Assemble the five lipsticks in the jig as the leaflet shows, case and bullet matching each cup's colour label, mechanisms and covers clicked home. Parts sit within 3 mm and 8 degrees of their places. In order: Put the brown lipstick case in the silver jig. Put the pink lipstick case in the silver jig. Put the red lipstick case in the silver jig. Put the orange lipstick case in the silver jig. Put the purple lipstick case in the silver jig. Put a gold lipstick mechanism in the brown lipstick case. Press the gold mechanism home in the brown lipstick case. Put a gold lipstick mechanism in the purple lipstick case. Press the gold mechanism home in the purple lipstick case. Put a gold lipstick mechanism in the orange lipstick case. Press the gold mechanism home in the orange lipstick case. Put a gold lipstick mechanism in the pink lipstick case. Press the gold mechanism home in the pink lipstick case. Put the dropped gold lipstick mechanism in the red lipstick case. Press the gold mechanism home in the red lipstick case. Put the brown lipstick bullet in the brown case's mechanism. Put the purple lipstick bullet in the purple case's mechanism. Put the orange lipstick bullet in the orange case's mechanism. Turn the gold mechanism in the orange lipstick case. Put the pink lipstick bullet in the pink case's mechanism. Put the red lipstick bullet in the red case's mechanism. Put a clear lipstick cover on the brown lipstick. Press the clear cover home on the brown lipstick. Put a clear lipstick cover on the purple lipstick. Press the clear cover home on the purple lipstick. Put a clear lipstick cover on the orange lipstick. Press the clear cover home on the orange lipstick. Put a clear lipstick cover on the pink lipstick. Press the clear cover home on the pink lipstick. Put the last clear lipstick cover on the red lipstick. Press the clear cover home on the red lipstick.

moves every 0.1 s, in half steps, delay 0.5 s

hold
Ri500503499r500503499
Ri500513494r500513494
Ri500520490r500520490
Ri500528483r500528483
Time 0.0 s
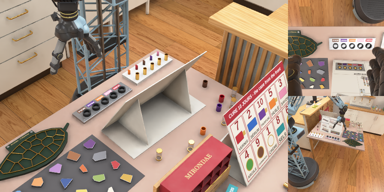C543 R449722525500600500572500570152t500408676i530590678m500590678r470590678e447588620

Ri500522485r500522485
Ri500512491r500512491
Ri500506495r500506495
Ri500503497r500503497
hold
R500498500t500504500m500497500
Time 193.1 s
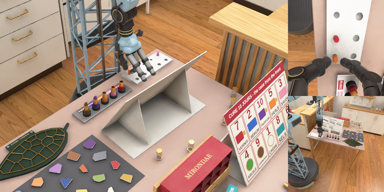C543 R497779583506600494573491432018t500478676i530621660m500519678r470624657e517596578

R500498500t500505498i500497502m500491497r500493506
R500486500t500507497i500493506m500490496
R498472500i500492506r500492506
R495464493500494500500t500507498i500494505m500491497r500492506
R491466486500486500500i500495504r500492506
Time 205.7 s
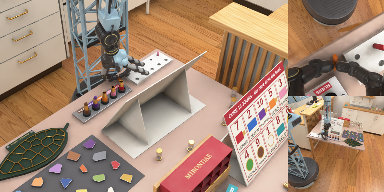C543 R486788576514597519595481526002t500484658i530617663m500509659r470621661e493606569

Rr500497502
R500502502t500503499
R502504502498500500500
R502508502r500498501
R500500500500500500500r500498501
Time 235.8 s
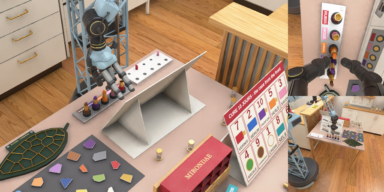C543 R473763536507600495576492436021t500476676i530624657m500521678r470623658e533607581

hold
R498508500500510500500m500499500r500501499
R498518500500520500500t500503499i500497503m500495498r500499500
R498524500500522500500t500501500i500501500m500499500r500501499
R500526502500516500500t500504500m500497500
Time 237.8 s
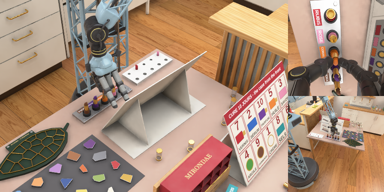C543 R472770536506600493564491424007t500482675i530613667m500513677r470613667e533612579

R500500500500424500500i500496502
R500500500500416500500i500495503
R500500500500412500500i500494503
R500500498500412500500
R500500498500412500500
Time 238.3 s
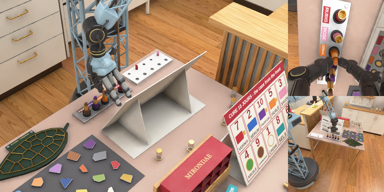C543 R472770536507600495583491445007t500482675i530604672m500513677r470605673e532612578

R500500500500414500500i500498501
R500500500500418500500
R500500498500432500500
R500500500500448500500
R500500500500466500500
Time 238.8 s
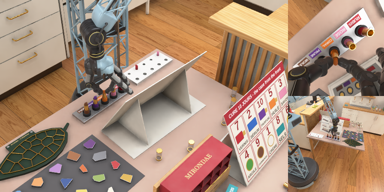C543 R472770536509600502598491517007t500482675i530597676m500513677r470607671e530613577

hold
hold
hold
R502500500500500500500t500503499m500495498
Rt500501500m500499500r500501500
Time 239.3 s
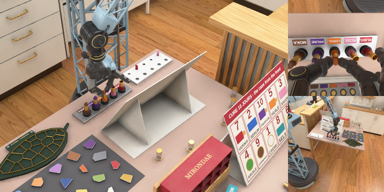C543 R472770536507600507570491571007t500483675i530596676m500513677r470607671e529613576

Rt500499500m500501500
Rt500499500
Rt500499500m500501500r500500501
Rt500498500r500500501
Rt500496500m500503500r500499501
hold
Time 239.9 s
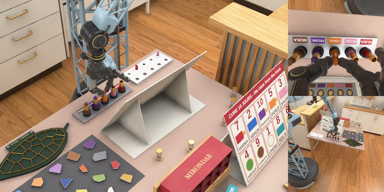C543 R472770536506600507567491573008t500482675i530595676m500514678r470607671e529613576

Rt500498500i500508496m500504500r500506496
Ri500517490m500503500r500510493
R500496500t500499500i500521487m500503500r500513490
R500482502t500497500i500519487m500504500r500511491
R503468507500504500500i500513490m500504500r500509492
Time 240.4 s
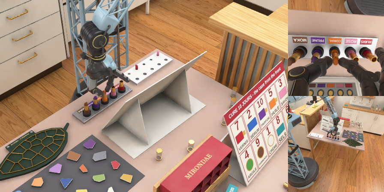C543 R472770536506600507568491573013t500480675i530595676m500516678r470606672e529613576

R515462524500514500500i500508494r500508493
R531468546500526500500i500504496r500508493
R549482573500540502500i500502498r500505496
R563492594500550500500i500502498r500504496
R570502606500556500500r500501498
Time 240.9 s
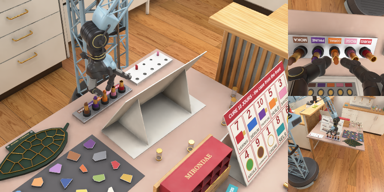C543 R472769536506600507568491573020t500477675i530616664m500521678r470617664e529612577

R572506608502558500500r500501499
R574508607502556500500
R574510607502554498500
R574510607500554498500
R574512609502556500500e551488548
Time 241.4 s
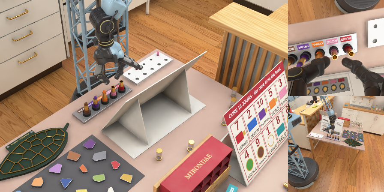C543 R482762549508600504585491553025t500475675i530621660m500523678r470624658e536602584

R576512607502556500500e558494554
R576512607500556498500e560500554
R572512606500556498500e565504560
R570516606500554498500
R571520602500552500500
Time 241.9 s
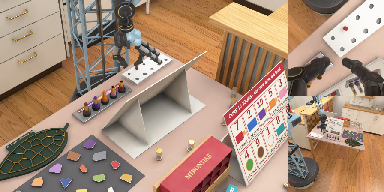C543 R501765577509600500600491505025t500475675i530623659m500523678r470625657e547594595

R565522595500548500500
R548522570500536498500
R529520545502522498500
R516514520502510498500
hold
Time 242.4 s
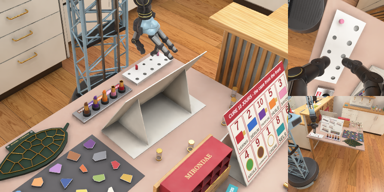C543 R520768604508600496589491455025t500475675i530623659m500523678r470625657e564594611

R500500500500500500500
hold
hold
R498512500t500501500i500502498m500499500e508518500
R498524500m500498499e515534499
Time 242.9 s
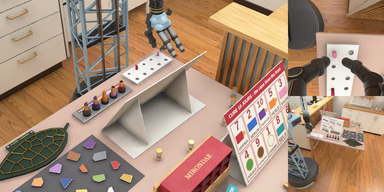C543 R531773620506600494573491432025t500475675i530623659m500523678r470625657e574599621

R498532500t500504499i500499500m500493498r500496503
R500532500t500502500i500503497m500498500r500500499
R500526500t500504501m500496501r500501499
R500518500t500503501
R500510500t500504500m500496500
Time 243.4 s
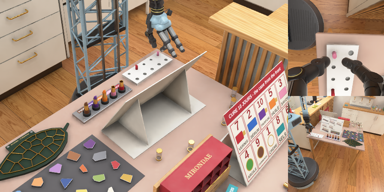C543 R531774620506600494573491432025t500475675i530623659m500523678r470625657e575600621

Rt500505500m500495500
Rt500501500i500503497m500499500
Rt500503499i500502498m500495498r500497503
R500498500t500506498i500498501m500490496r500493506
R500484500t500507498i500494504m500489496r500493506
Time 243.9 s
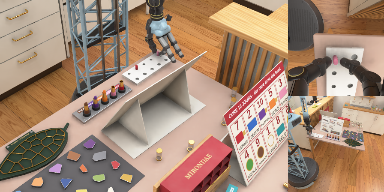C543 R530781620506600494573491432016t500479676i530621660m500518678r470625657e578608620

R498468498t500506498i500493505m500492497r500492506
R490462488500492500500t500503499i500496503m500496499r500492506
R480462471500482500500t500502499i500502499m500498499r500492506
R460466440500464500500i500505496m500497499r500492505e457466464
R442466411500448500500t500503499i500504497m500495498r500494504e442470446
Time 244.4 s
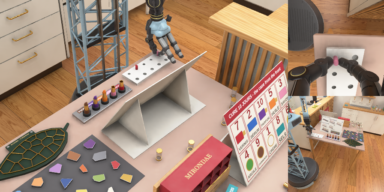C543 R530781620506600494573491432008t500482675i530619662m500514677r470622659e578608620

R430468394500438500500t500504499i500500499m500493498r500494503e431472435
R427468387500436500500t500505498i500494504m500492497r500493504e425472434
R425470387500434500500t500506498i500492505m500492497r500493504e426476438
R425470387500432500500i500492505m500491496r500492504e432484446
R425478385500432502500i500494503e442498450
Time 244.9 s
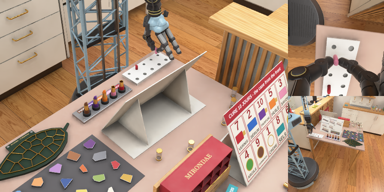C543 R527772614507600495581491442008t500483675i530611668m500514677r470610668e572599617

R425486385500432502500t500507498i500495502m500490497r500495502e449514452
R425494385500432500500i500496502e456528451
R425496385500432500500i500495502r500498501
R428496390498436502500i500495502m500490496
R435496399498440502500
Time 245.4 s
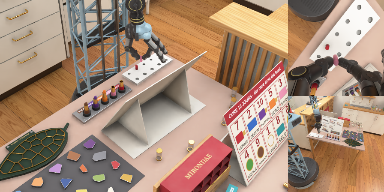C543 R508764586510600500599490497007t500483675i530605672m500513677r470600674e553593601

R450502423498454500500
R466506449498470500500
R485508476
hold
R502500500500500502500t500505498i500499501m500492497
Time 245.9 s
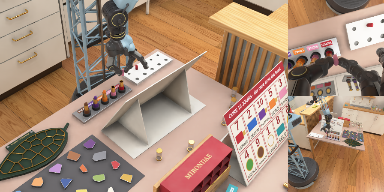C543 R489762556508600505584491554007t500483676i530597675m500513678r470595676e541599589

Rt500503499i500501500m500496498r500501499
Rt500502499i500505498m500497499r500506497
Ri500508496r500508496
R502504500i500508496r500509496
R504512499t500503499i500507496m500495498r500506497
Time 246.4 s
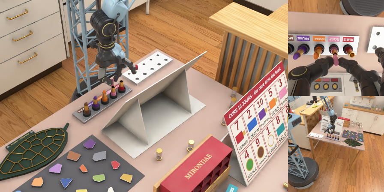C543 R481763545507600507568491573007t500483676i530595676m500513678r470595676e536604583

R502516498
R500518500i500503498r500503498
R500522502
R500524502
R500520500
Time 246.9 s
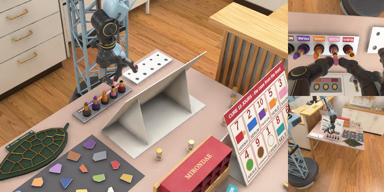C543 R481763545506600507568491573008t500483676i530602673m500514678r470602673e537605583

R500516500
R500510500
hold
Rt500504499m500494498r500499501
Ri500497502m500493498r500497502
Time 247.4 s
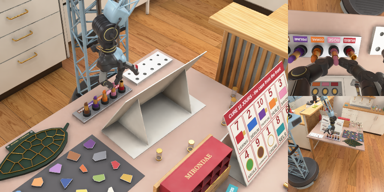C543 R482769545506600507568491573008t500483676i530607670m500514678r470607670e536609582

R500502502m500494498
R500500502500498500500t500501500i500499500m500498500r500499500
R500498500t500499500i500502499m500501500r500502499
R500498500
R500500500500502500500t500499500r500502499
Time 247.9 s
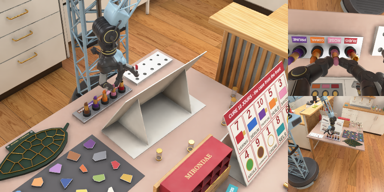C543 R481770545506600507568491573007t500483675i530606670m500514678r470606670e536610581

R500500502t500499500m500501500
Rt500497500m500503500
Rt500495500m500504500
hold
Rt500498500i500505497r500505497
R500496500t500499500i500511492m500502500r500511492
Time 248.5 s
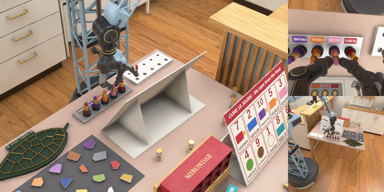C543 R482770545506600507568491573010t500482676i530607670m500515678r470607670e536610581

R500482502500502500500t500497500i500513490m500504500r500513490
R501466506500506500500i500511491r500511491
R506462520500520500500i500508494r500508494
R512470536500536500500i500505496
R522486556500554500500r500502498
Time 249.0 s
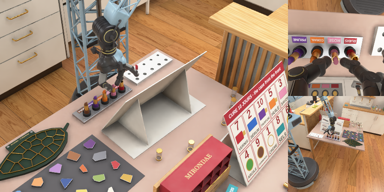C543 R481770545506600507568491573018t500478676i530608670m500519678r470608670e536610581

R532496569500566500500
R537508580500574500500i500503497
R541514581500576500500r500501499
R543520583502576498500
R543522581502574498500
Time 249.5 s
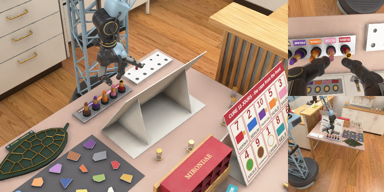C543 R483763549507600506577491563025t500475676i530624657m500523678r470624657e538603585

R543520581500574500500e528498521
R541518581500572500500e532502522
R542518579500570500500e532504522
R535518571500564500500e529508519
R527518553500548500500e526514514
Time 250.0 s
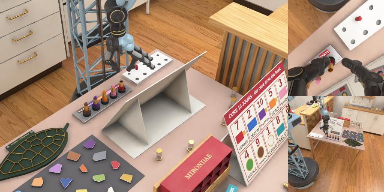C543 R492765568509600500600491503025t500475676i530622659m500523678r470624657e543598590

R519518535500532498500e519518506
R511514517e510514500
R503506507500504500500
hold
hold
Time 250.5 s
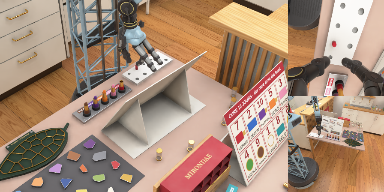C543 R503770588507600495582491443025t500475676i530622659m500523678r470624657e551598596

R500512500t500502500i500502498m500499500
R498524500t500502499m500497499r500500501
R500532500t500505499i500499500m500493498r500496504
R500532500t500503500i500503497m500498500r500500501
R500526500t500504501m500497501
